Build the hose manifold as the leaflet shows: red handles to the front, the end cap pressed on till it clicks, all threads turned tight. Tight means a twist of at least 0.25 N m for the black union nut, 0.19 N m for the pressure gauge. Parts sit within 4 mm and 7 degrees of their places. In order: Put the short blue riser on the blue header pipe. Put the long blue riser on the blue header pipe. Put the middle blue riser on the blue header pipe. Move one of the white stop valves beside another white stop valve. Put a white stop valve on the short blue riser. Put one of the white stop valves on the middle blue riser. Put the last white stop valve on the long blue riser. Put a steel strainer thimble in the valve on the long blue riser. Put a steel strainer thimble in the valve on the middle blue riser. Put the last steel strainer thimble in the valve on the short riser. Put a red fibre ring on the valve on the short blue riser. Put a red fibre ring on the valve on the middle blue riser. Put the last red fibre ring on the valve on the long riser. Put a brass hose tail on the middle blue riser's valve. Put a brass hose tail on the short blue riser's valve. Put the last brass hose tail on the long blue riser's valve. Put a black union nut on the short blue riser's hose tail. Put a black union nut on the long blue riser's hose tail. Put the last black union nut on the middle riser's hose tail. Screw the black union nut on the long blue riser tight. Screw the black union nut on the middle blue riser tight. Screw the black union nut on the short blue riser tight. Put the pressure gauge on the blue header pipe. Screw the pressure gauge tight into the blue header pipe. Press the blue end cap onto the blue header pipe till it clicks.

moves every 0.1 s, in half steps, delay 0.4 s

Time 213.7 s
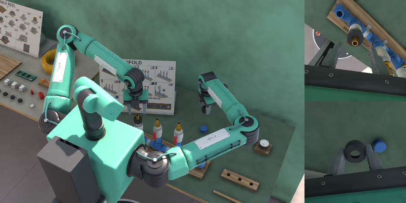C546 R552836559500600501533501406041e582773471 L468801527499600500600501501057e393728578

R458432426
R458434426
R456432425
R456432425497500503500e502468465
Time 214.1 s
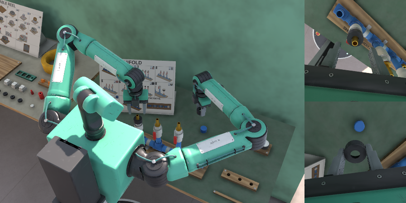C546 R543821543501600501533501406041e585766460 L468802527500600500600500501057e393729578

R458432426
R458430426
R458432426
R461434429
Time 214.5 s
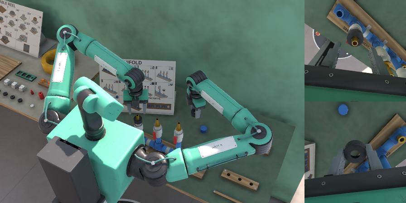C546 R534808527500600501533501406041e586760451 L468801527499600500600501501057e393729578

R462440436e494470475
R466448446
R473460456
R485478476
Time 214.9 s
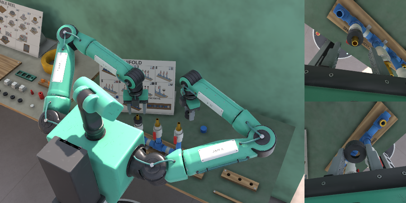C546 R526793511500600501533501406041e586755443 L468802527499600500600501501057e393729578

hold
hold
R497498500
hold
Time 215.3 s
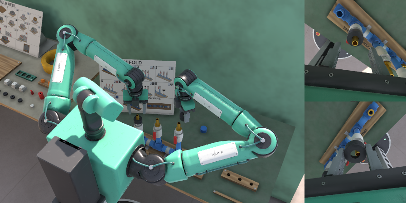C546 R521785502500600501533500406041e585750439 L468801527500600500600500501057e393729578

hold
R496498499
R496498499
hold
hold
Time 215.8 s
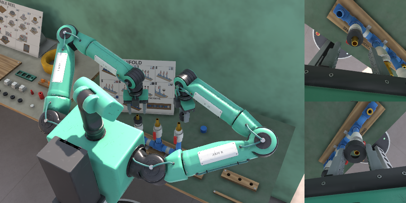C546 R521785502500600500533500406041e585750439 L468802527499600500600501501057e393729578

R483502494
R470510490
R470514490
R477518491
R486518494
R494518497
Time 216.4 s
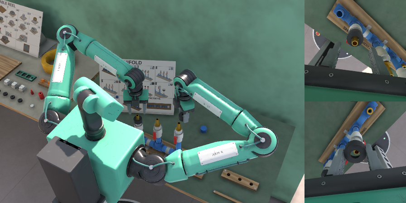C546 R519786501500600500533500406041e585750441 L468802527499600500600501501057e393729578

R499524499
R499532499
R497534500e504512501
R496532499e503508500
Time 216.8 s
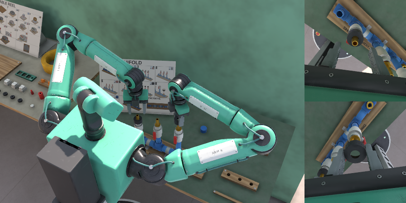C546 R515790500500600500533500406041e585751442 L468802527499600500600501501057e393729578

R497532497
R499532499
R499520499
hold
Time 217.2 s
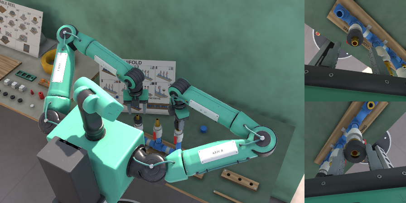C546 R515797500500600500533500406041e586753442 L468801527499600500600501501057e393729578

R497504497
hold
R499504499497500500516
hold
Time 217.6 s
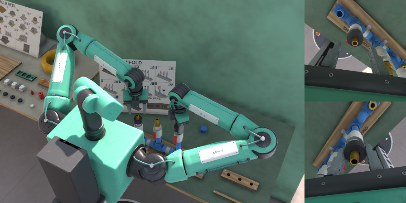C546 R515802500500600501533501406041e587755442 L468801527500600500600500501057e393729578

R497504497
hold
hold
hold
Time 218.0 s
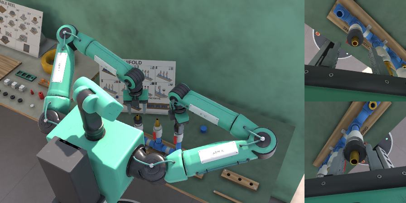C546 R515802500500600501533501406041e587755442 L468802527499600500600500501057e393729578

hold
hold
R499492499
R499468499
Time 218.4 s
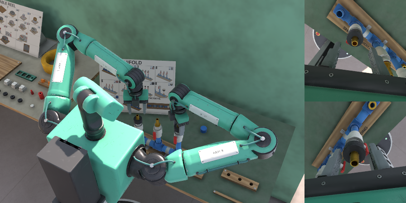C546 R515803500500600500533500406057e587755442 L468801527499600500600501501057e393729578

R497442500
R496424501
R497416500e489462500
R496424499e487462499
R496442499
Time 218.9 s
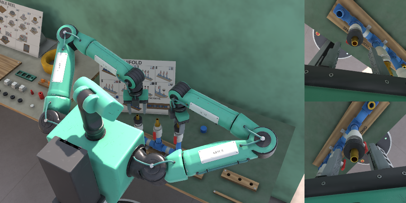C546 R515796500500600500533500406057e586753442 L468802527499600500600501501057e393729578

R499466499
hold
hold
hold
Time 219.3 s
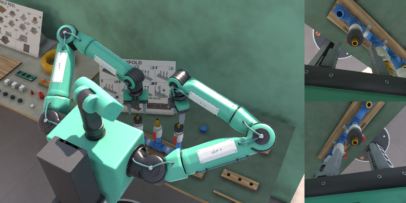C546 R515781500500600500533500406057e584746442 L468802527499600500600501501057e393729578

hold
hold
R497500500
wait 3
B497499500
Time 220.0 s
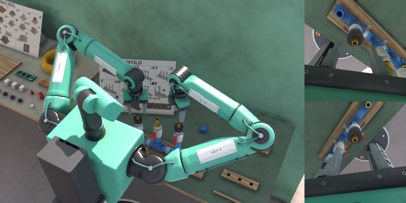C546 R515780500500600500533500406057e583745442 L468802527499600500600501501057e393729578

B489496500
L497498497 B478491500
B467486501
B457482501
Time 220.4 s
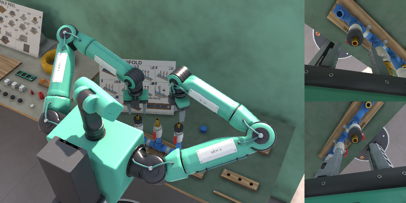C546 R515780500500600499533500406057e583745441 L468802527499600500600501501057e393729578

B449479500
B445476500
B442475500
B441475501
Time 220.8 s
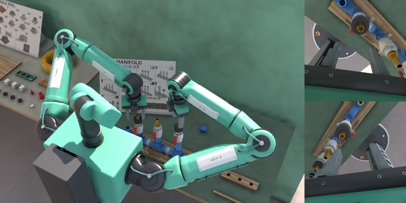C546 R513780486500600499533500406057e582745427 L466802513500600500600500501057e391729563

B444477501
B448478500
B454481500
B463485500
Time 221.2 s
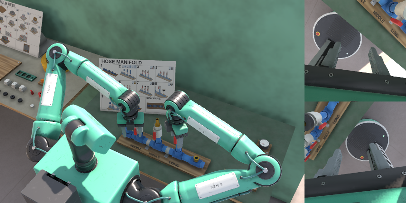C546 R511780459500600500533500406057e579745400 L463802486499600500600501501057e388729536

B473489500
B485494500
hold
hold
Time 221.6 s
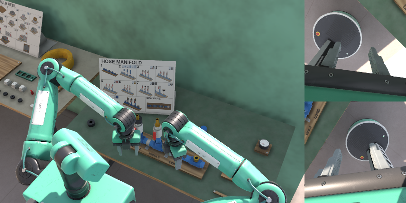C546 R508780437500600500533500406057e576745379 L460801464499600500600501501057e385729515

hold
hold
hold
R497498497 L483508520500500500515
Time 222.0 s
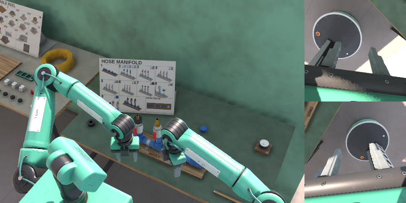C546 R508780434500600499533500406057e576745375 L460802461499600500600501501057e384729511

L467522549
L455530571499500499500
L449534579e418540522
L447534580e417540515
